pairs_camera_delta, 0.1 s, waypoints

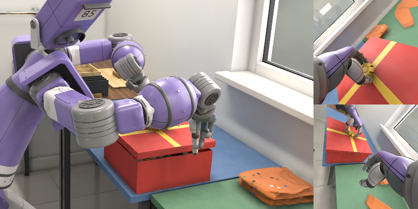R 112 117 1385, -6 95 31, 24 -29 93, 32, tips 15 23 124, 24 70 125, 7 71 125, -10 40 66. L 3 70 1663, -6 94 34, -99 -1 -13, 43, tips 15 -18 124, 24 -75 125, 7 -76 125, -10 -42 56. Base. Camera 753, 6 -95 -32

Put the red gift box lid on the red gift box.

R: position x=+0 y=+0 z=+1 rotation rx=+0.0 ry=+0.2 rz=+0.1 grip=+1 thumb thumb_x=+0 thumb_y=+0 thumb_z=+0 index index_x=+0 index_y=-1 index_z=+0 middle middle_x=+0 middle_y=+0 middle_z=+0 ring ring_x=+0 ring_y=+0 ring_z=+0 | L: position x=+0 y=+3 z=+1 rotation rx=+0.0 ry=+0.0 rz=+0.0 grip=-14 thumb thumb_x=+2 thumb_y=-20 thumb_z=-4 index index_x=-1 index_y=+10 index_z=-1 middle middle_x=+0 middle_y=+10 middle_z=-2 ring ring_x=+0 ring_y=+0 ring_z=+0 | base forward=+0 left=+0 turn_left=+0.0
